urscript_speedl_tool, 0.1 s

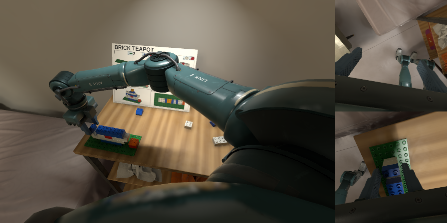R -305 462 357, 0 100 -1, 21 0 98, 43. L -548 248 20, 0 100 0, 78 0 63, 110. Base. Head -39 46. Camera 545, 0 72 69, 100 0 0

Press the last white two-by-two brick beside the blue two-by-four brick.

speedl(in_tool([-0.010, 0.007, -0.063, 0.00, 0.00, 0.04]), a=5) # right
rq_move(155) # right
speedl(in_tool([0.000, 0.000, 0.000, 0.00, 0.00, 0.00]), a=5) # left
rq_move(0) # left
set_base([0.000, 0.000, 0.00])
set_head([0.00, 0.00])
